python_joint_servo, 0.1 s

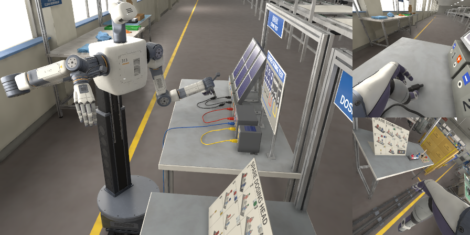R joints 107 104 -83 139 73 -89 57, 363 -422 325, 0 0 -100, 91 -42 0, 96, tips 15 -12 123, 21 106 124, 4 106 125, -13 107 122, -28 104 102. L joints -2 11 51 102 -40 -92 119, 208 696 42, 16 59 -79, 96 -27 0, 18, tips 15 -24 125, 16 -70 126, 6 -43 74, -10 -40 66, -21 -39 59. Torso joints 780. Base. Camera 1333 -987 863, -59 67 -45, 75 66 0
right.servo_j([1.870, 1.810, -1.452, 2.422, 1.282, -1.555, 0.998])
right.gripper.move(0.096)
right.move_thumb(0.015, -0.012, 0.123)
right.move_index(0.021, 0.106, 0.124)
right.move_middle(0.004, 0.106, 0.125)
right.move_ring(-0.013, 0.107, 0.122)
right.move_little(-0.028, 0.104, 0.102)
left.servo_j([-0.031, 0.196, 0.895, 1.777, -0.703, -1.606, 2.075])
left.gripper.move(0.018)
left.move_thumb(0.015, -0.024, 0.125)
left.move_index(0.016, -0.070, 0.126)
left.move_middle(0.006, -0.043, 0.074)
left.move_ring(-0.010, -0.040, 0.066)
left.move_little(-0.021, -0.039, 0.059)
torso.move(0.780)
base.move(0.000, 0.000, 0.000)

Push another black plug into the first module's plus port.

right.servo_j([1.871, 1.811, -1.452, 2.422, 1.282, -1.555, 0.997])
left.servo_j([-0.032, 0.201, 0.902, 1.717, -0.700, -1.563, 2.112])
left.gripper.move(0.012)
left.move_thumb(0.015, -0.028, 0.125)
left.move_index(0.015, -0.065, 0.126)
